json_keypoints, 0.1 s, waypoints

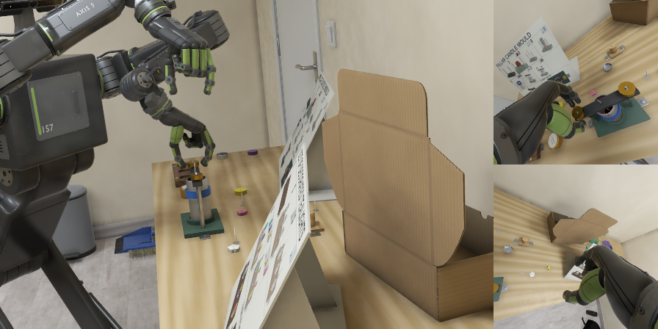R 584 -59 350, -1 -11 -99, 97 22 -3, 39, tips 15 10 125, 15 83 125, 6 44 74, -10 41 66, -22 39 59. L 406 119 141, 0 -2 -100, -65 -76 1, 36, tips 15 -21 124, 24 -73 126, 6 -73 126, -10 -40 66, -21 -39 60. Base. Camera 1442 -1027 525, -59 77 -25, 81 58 -10
{"right": {"points": [584.8, -46.2, 469.6, 555.2, -65.4, 351.2, 612.5, -52.4, 349.3], "thumb": [15.0, 9.7, 124.7], "index": [14.9, 83.3, 125.4], "middle": [6.2, 43.8, 74.1], "ring": [-9.8, 40.6, 65.9], "little": [-21.6, 39.5, 59.4]}, "left": {"points": [406.0, 121.1, 261.0, 388.2, 97.7, 141.3, 424.8, 140.7, 140.7], "thumb": [15.4, -21.3, 124.0], "index": [24.4, -72.8, 125.5], "middle": [5.8, -72.7, 125.7], "ring": [-9.5, -40.1, 65.7], "little": [-21.3, -38.8, 59.7]}, "base": [0.0, 0.0, 0.000]}

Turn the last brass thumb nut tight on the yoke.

{"right": {"points": [583.9, -46.7, 470.2, 554.1, -65.8, 351.7, 612.6, -52.6, 350.0], "thumb": [15.1, 8.7, 124.7], "index": [15.0, 83.8, 125.4], "middle": [6.3, 43.9, 74.2], "ring": [-9.8, 40.5, 65.7], "little": [-21.3, 39.4, 58.8]}, "left": {"points": [405.8, 120.7, 261.7, 405.0, 97.3, 141.9, 407.4, 142.5, 141.6], "thumb": [15.4, -25.3, 125.0], "index": [24.1, -65.4, 125.6], "middle": [6.1, -65.4, 125.8], "ring": [-9.7, -39.3, 65.2], "little": [-20.7, -38.9, 59.7]}, "base": [0.0, -0.2, 0.000]}
